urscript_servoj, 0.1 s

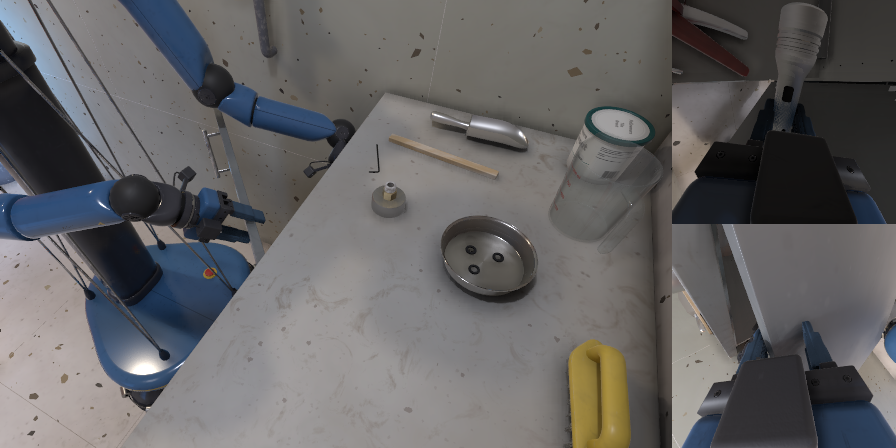R joints -25 -12 116 19 -57 66, 452 27 843, 54 55 -64, -45 -46 -77, 51. L joints 20 17 58 43 -75 -38, 558 234 690, 30 -60 -74, -20 -80 56, 28. Torso joints 643. Camera 842 -366 1460, -29 58 -76, 90 44 -1
servoj([-0.4412, -0.2043, 2.0215, 0.3252, -1.0000, 1.1529]) # right
rq_move(117) # right
servoj([0.3527, 0.2976, 1.0209, 0.7572, -1.3141, -0.6580]) # left
rq_move(178) # left
set_torso([0.643])

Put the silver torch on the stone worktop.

servoj([-0.4411, -0.2068, 2.0120, 0.3223, -0.9885, 1.1558]) # right
rq_move(124) # right
servoj([0.3903, 0.2662, 1.1856, 0.6763, -1.5552, -0.6776]) # left
rq_move(254) # left
